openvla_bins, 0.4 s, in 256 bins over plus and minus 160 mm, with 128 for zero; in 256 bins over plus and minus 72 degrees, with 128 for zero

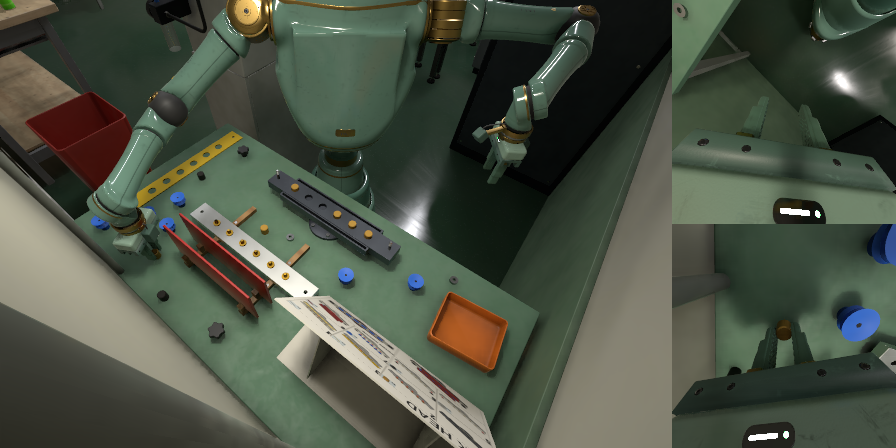R -488 73 894, -3 58 81, 14 -80 58, 21. L 408 -137 880, -2 59 81, 5 -81 59, 42. Base. Camera 1657, 2 -58 -81

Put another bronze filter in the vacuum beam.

129 100 89 128 128 128 0 128 128 128 128 128 128 98 128 128 128
